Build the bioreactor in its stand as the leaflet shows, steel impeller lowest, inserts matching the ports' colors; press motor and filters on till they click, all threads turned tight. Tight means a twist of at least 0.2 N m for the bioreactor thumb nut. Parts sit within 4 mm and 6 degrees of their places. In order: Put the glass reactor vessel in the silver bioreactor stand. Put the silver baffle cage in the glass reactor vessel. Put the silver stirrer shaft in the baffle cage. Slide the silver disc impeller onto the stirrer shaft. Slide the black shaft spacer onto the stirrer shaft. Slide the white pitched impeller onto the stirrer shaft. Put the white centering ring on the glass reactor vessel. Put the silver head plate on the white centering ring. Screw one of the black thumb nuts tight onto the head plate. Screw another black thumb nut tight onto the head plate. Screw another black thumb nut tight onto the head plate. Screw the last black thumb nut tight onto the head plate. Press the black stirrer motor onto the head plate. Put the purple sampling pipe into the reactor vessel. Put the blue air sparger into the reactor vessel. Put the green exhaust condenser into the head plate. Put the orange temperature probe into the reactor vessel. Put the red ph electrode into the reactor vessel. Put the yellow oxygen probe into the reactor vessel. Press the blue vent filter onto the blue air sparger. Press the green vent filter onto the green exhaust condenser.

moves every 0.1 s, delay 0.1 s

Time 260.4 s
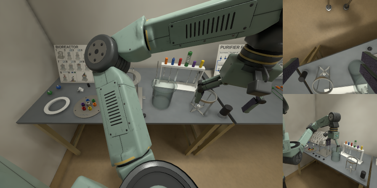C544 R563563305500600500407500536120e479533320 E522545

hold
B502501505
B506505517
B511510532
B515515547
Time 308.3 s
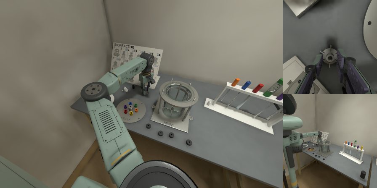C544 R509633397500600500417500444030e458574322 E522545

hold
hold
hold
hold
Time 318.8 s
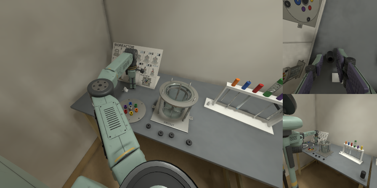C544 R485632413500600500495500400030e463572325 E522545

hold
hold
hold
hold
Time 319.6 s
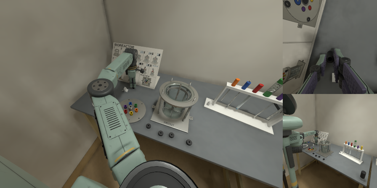C544 R485632413500600500495500400015e463572325 E522545

hold
R497496499
R493491498
R491484495
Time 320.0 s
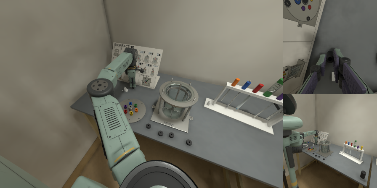C544 R484631413500600500495500400015e463572325 E522545

R493478491
R503473485
R513469480
R523466475
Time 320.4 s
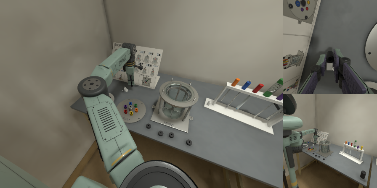C544 R483621408500600501495501400015e459567322 E522545

R528467473499499499500
R532468472
R534469472
R535470472
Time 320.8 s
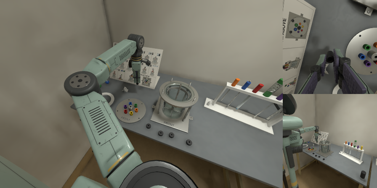C544 R496607396500600501496501400015e454559317 E522545

R536471472
R535471473499499500500
R536470473
R535471473
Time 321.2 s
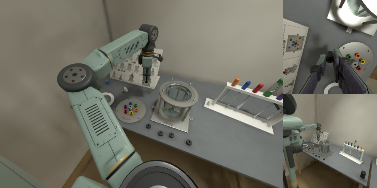C544 R511594384500600501497501400015e455551315 E522545

R535471473
R535471472
R535471472
R535471473
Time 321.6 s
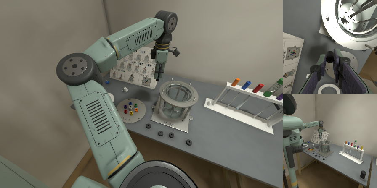C544 R526581372500600501497501400015e459543315 E522545

R535472473500499500500
R536474472
R533478474
R529485477e516493504
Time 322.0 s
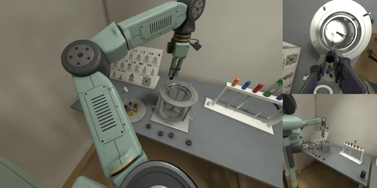C544 R542569360500600501498501400015e467535315 E522545

R523493482e512504509
R514501489e506507508
R507506495
R503505498
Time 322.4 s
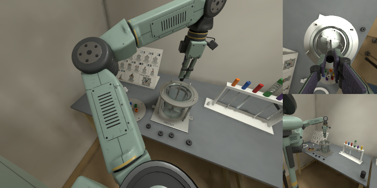C544 R550567354500600501498501400015e472534317 E522545

hold
hold
R500504500499499499500
R500507500
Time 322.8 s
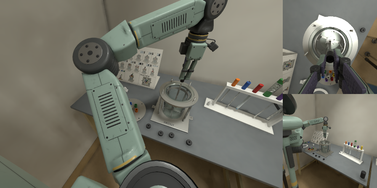C544 R551568354500600501498501400015e472535318 E522545

R500509500
R500510500
R500511500
R499514501
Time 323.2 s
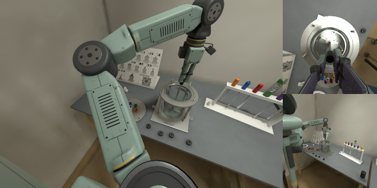C544 R551572353501600500499500400015e471537318 E522545

R500522501
R500530500
R500538500
R500543500
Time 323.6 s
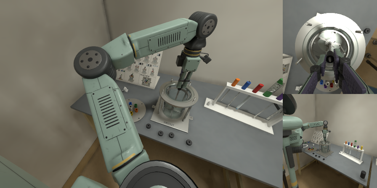C544 R550583354500600500499500400015e469541320 E522545

R500540500
R500535500
R500524499
R500514499
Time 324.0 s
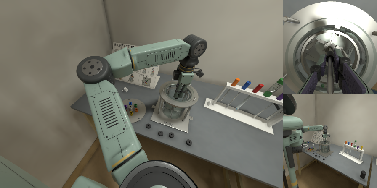C544 R550600354500600500499500400015e467548321 E522545

R500506500
hold
hold
R500500500500500500515
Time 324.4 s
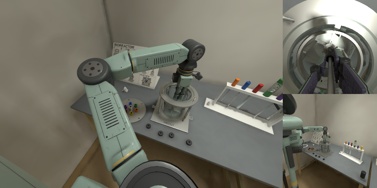C544 R551602354501600500499500400015e466550322 E522545

hold
hold
hold
R500499500
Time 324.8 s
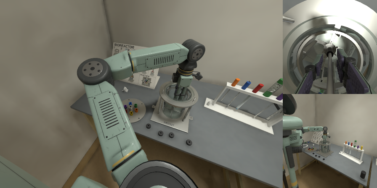C544 R551602354501600500499500400030e466550322 E522545

R500494500
R500487500
R500476500
R500465500
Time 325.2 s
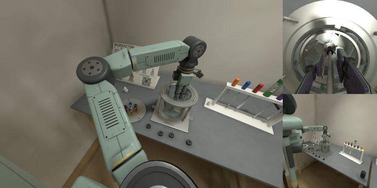C544 R550598354501600500499500400030e466549322 E522545

R500456500
R500452500
R499458500
R497467502500500500534
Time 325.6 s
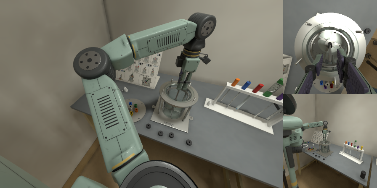C544 R550579354501600500499500400030e469541320 E522545

R490481507
R482492512
R471503519
R464512524
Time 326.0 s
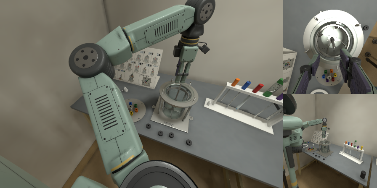C544 R545572357501600500499500400048e469538318 E522545

R459518527
R458521528
R458522527
R459522526
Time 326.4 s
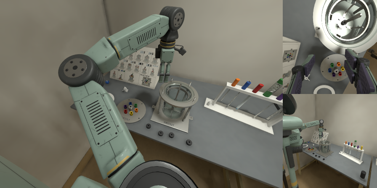C544 R527580369501600500499500400064e460544315 E522545

R459523527
R458524528
R459524527
R459523526
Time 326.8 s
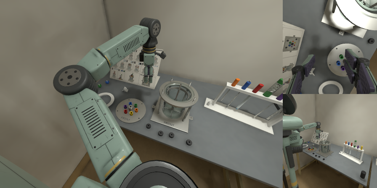C544 R509590380501600499499499400064e453551313 E522545

R459523527
R460523527
R460523527
R459525527
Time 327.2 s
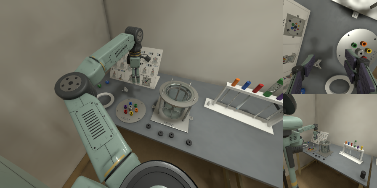C544 R491600392501600499499499400064e450557313 E522545

R460527526
R464528524
R469529521
R477528516
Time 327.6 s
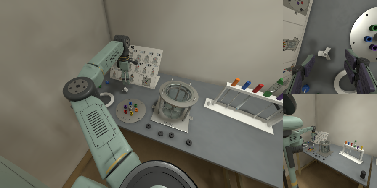C544 R474612403501600499499499400064e452564316 E522545

R487521510501500501500
R496514505
R500506501
hold
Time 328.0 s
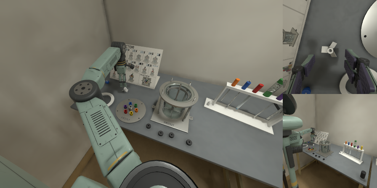C544 R468620406501600499498499400064e453568318 E522545

hold
R501500501
hold
R500501500
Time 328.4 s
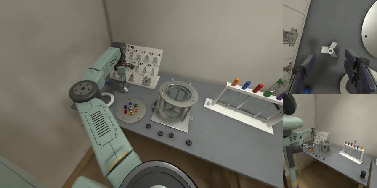C544 R469621406501600500499500400064e453569318 E522545

R500503500
R500507500500501500500
R501513501
R501519501500502500500
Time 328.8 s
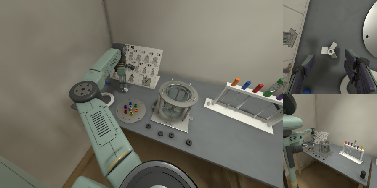C544 R469623406501600500498500400064e453569318 E522545

R501522501
R500522501500502501500
R500519500
R500516500
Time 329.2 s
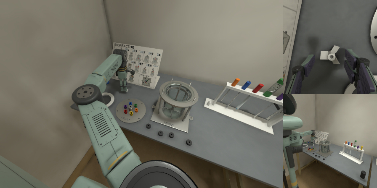C544 R469632407500600499495499400064e453574318 E522545

R500512500
R500508500
R500504500
hold
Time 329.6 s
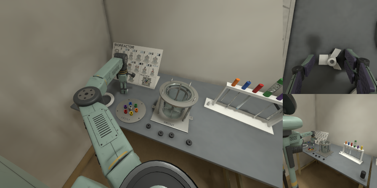C544 R469637407500600500495500400064e452576318 E522545

hold
R500499500500500500460
R500499500500500500460
R500500500500500500460
R500500500500500500460
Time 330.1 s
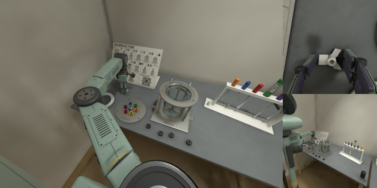C544 R469637407500600500495500400055e452576318 E522545

R500500500500500500460
R500500500500500500490
R500500500500500500490
R500500500500500500490
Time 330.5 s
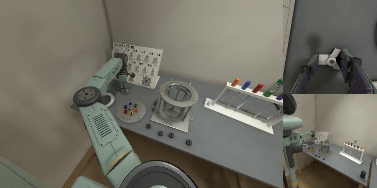C544 R469637407500600500495500400046e452576318 E522545

hold
hold
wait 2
R500495500
R501489500
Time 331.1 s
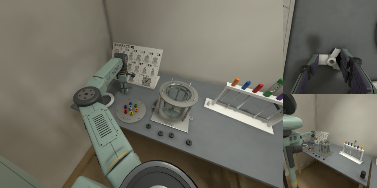C544 R469637407500600500495500400046e452576318 E522545

R504479497
R509472494500499500500
R517467489500498500500
R526466483500498499500
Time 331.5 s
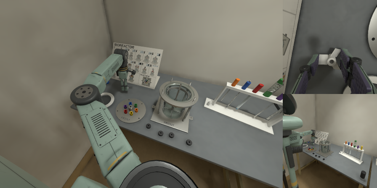C544 R471628405500600500496500400046e452572317 E522545

R532465479500497499500
R533467478499497500500
R534468478499498500500
R536469477499498500500
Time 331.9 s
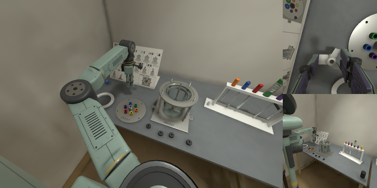C544 R484613397500600501499501400046e449564314 E522545

R537469476499497499500
R536470476499497499500
R537470476
R537470476499498500500
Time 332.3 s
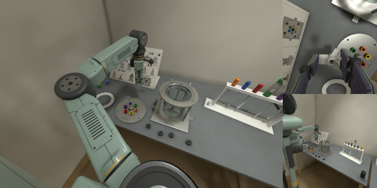C544 R499600387500600501503501400046e450557313 E522545

R537470477499497500500
R537470477500497499500
R536470477500498499500
R536469476499498500500
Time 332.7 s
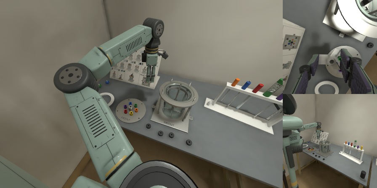C544 R515587377500600501507501400046e455549314 E522545

R537470476499498500500
R536472477499497500500
R537473476
R537476476500498500500
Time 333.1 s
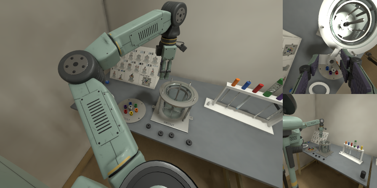C544 R531574367500600500511500401046e462540315 E522545

R534483478500498500500
R529492481500498499500
R523504486500498499500
R516514490
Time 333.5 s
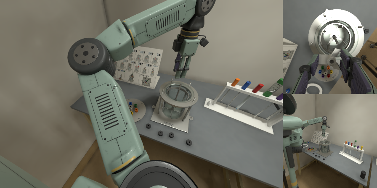C544 R546566357500600500514500401046e471534317 E522545

R508516495
R503513498
R501506499
R500502500500499500500
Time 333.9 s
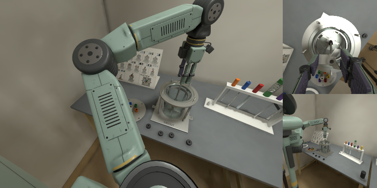C544 R550572354500600500514500401045e472536318 E522545

hold
hold
R500502500499499500500
R500505500499498500500
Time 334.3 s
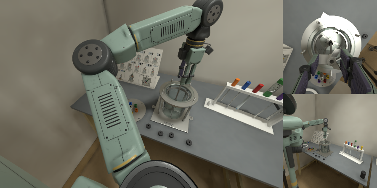C544 R550573354500600500515500401045e471536318 E522545

R499508501
R499510501500499501500
R500510500
R500511499
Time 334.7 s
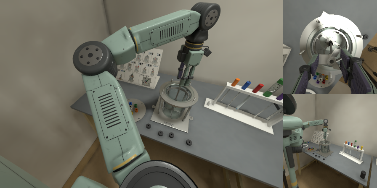C544 R550576355499600499518499402045e471537318 E522545

R500517499
R500525500
R500533501
R500537500
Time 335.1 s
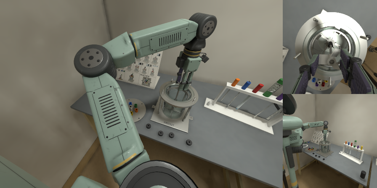C544 R550584354499600499518499402045e470540320 E522545

R500534500
R500529500
R500521500
R499513500
